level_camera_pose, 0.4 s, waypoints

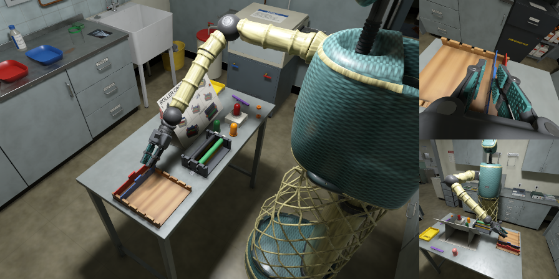R -272 967 855, -45 57 -69, -83 0 55, 23. Base. Camera 1105, 0 70 72, 100 0 0
R432742464455557431417500555023 B500500500

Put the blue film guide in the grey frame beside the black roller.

R419746454
